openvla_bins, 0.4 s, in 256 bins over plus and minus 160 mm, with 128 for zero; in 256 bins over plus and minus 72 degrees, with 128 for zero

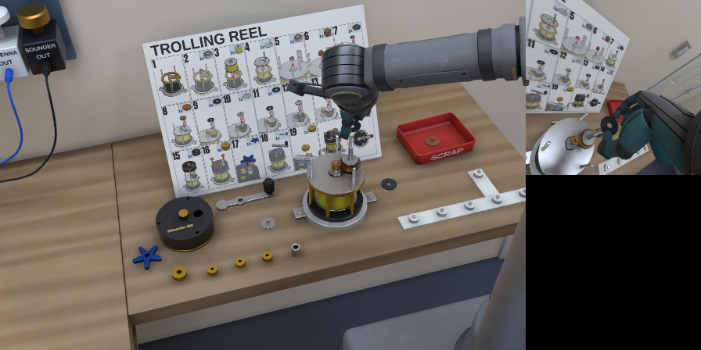R 150 -79 990, -2 68 73, 51 -63 59, 15, tips 14 20 91, 15 57 92, 5 37 56. Base. Camera 1658, -6 -71 -70

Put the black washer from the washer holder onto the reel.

129 138 139 128 128 128 33 128 128 128 128 128 128 128 128 128 128 128 128
